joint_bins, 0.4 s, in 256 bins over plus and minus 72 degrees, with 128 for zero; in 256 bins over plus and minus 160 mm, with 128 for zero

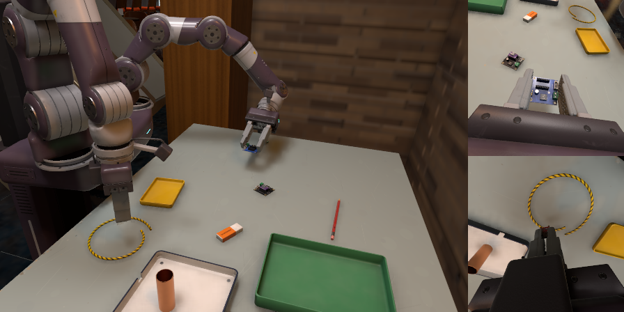R joints 32 -4 21 140 -2 23 124, 233 -302 87, -1 -1 -100, -44 90 -1, 8. L joints 9 37 40 60 -129 -84 -143, 463 75 84, -27 -82 -50, -95 31 0, 41. Torso joints 623. Base. Camera 498 -794 484, -9 89 -45, 99 12 4

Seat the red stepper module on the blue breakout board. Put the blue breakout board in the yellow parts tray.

98 123 123 128 128 138 116 0 106 126 125 127 117 116 125 3 128 128 128 128
